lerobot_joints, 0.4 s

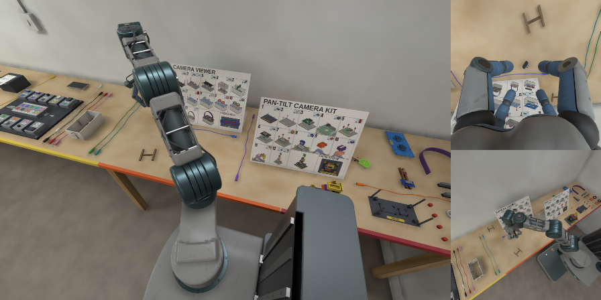R joints 71 -26 39 54 9 88 -3, 443 -504 240, 0 0 -100, 64 -77 0, 72, tips 0 -45 157, 45 0 158, 0 46 158, -45 0 157. Torso joints 582. Base. Head -74 50. Camera -40 89 749, 17 -62 -77, -96 -27 0
{"j1.pos": 71.2, "j2.pos": -26.2, "j3.pos": 38.6, "j4.pos": 53.6, "j5.pos": 8.6, "j6.pos": 87.9, "j7.pos": -3.2, "grip.pos": 45, "thumb_x.pos": 0.0, "thumb_y.pos": -45.4, "thumb_z.pos": 157.1, "index_x.pos": 45.3, "index_y.pos": 0.0, "index_z.pos": 157.6, "middle_x.pos": 0.0, "middle_y.pos": 45.5, "middle_z.pos": 157.6, "ring_x.pos": -45.2, "ring_y.pos": 0.0, "ring_z.pos": 157.0, "t1.pos": 582.1, "forward.pos": 0.0, "left.pos": 0.0, "turn_left.pos": 0.0, "pan.pos": -74.4, "tilt.pos": 50.3}

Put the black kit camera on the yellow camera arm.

{"j1.pos": 58.8, "j2.pos": -4.8, "j3.pos": 45.5, "j4.pos": 48.5, "j5.pos": 1.5, "j6.pos": 86.0, "j7.pos": -9.4, "grip.pos": 45, "thumb_x.pos": 0.0, "thumb_y.pos": -45.7, "thumb_z.pos": 157.1, "index_x.pos": 45.2, "index_y.pos": 0.0, "index_z.pos": 157.7, "middle_x.pos": 0.0, "middle_y.pos": 45.9, "middle_z.pos": 157.0, "ring_x.pos": -45.6, "ring_y.pos": 0.0, "ring_z.pos": 157.1, "t1.pos": 582.4, "forward.pos": 0.0, "left.pos": 0.0, "turn_left.pos": 0.0, "pan.pos": -74.4, "tilt.pos": 50.3}
